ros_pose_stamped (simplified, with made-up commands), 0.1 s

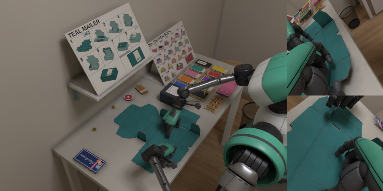R 475 -21 16, 0 1 -100, -1 100 1, 56, tips 16 -3 124, 15 92 126, 7 44 73, -10 41 65, -21 39 59. L 386 152 22, 0 -13 -99, -1 99 -13, 24, tips 16 -21 105, 16 -76 107, 6 -44 74, -10 -40 66, -22 -40 59. Base. Camera -14 855 1112, 47 -60 -64, -80 -60 -1
right_pose: {position: {x: 0.4749, y: -0.0212, z: 0.0160}, orientation: {x: 0.005, y: -1.000, z: -0.006, w: 0.001}}
right_gripper: {position: 0.0562}
right_thumb: {thumb_x: 0.0158, thumb_y: -0.0032, thumb_z: 0.1237}
right_index: {index_x: 0.0153, index_y: 0.0923, index_z: 0.1255}
right_middle: {middle_x: 0.0066, middle_y: 0.0439, middle_z: 0.0728}
right_ring: {ring_x: -0.0097, ring_y: 0.0407, ring_z: 0.0650}
right_little: {little_x: -0.0209, little_y: 0.0390, little_z: 0.0588}
left_pose: {position: {x: 0.3862, y: 0.1524, z: 0.0225}, orientation: {x: -0.007, y: 0.998, z: -0.067, w: 0.000}}
left_gripper: {position: 0.0239}
left_thumb: {thumb_x: 0.0163, thumb_y: -0.0211, thumb_z: 0.1049}
left_index: {index_x: 0.0162, index_y: -0.0761, index_z: 0.1073}
left_middle: {middle_x: 0.0064, middle_y: -0.0439, middle_z: 0.0738}
left_ring: {ring_x: -0.0096, ring_y: -0.0399, ring_z: 0.0659}
left_little: {little_x: -0.0215, little_y: -0.0395, little_z: 0.0595}
base: {forward: 0.0000, left: 0.0000, turn_left: 0.000}

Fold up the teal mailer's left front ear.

right_pose: {position: {x: 0.4741, y: -0.0237, z: -0.0012}, orientation: {x: 0.005, y: -1.000, z: -0.001, w: 0.004}}
right_gripper: {position: 0.0533}
right_thumb: {thumb_x: 0.0149, thumb_y: 0.0003, thumb_z: 0.1242}
right_index: {index_x: 0.0151, index_y: 0.0929, index_z: 0.1257}
right_middle: {middle_x: 0.0066, middle_y: 0.0439, middle_z: 0.0729}
right_little: {little_x: -0.0206, little_y: 0.0391, little_z: 0.0590}
left_pose: {position: {x: 0.3880, y: 0.1586, z: -0.0018}, orientation: {x: -0.008, y: 0.998, z: -0.068, w: -0.001}}
left_gripper: {position: 0.0237}
left_thumb: {thumb_x: 0.0163, thumb_y: -0.0205, thumb_z: 0.1047}
left_index: {index_x: 0.0162, index_y: -0.0763, index_z: 0.1074}
left_middle: {middle_x: 0.0064, middle_y: -0.0439, middle_z: 0.0739}
left_ring: {ring_x: -0.0096, ring_y: -0.0404, ring_z: 0.0653}
left_little: {little_x: -0.0213, little_y: -0.0395, little_z: 0.0587}
base: {forward: 0.0001, left: 0.0002, turn_left: 0.001}
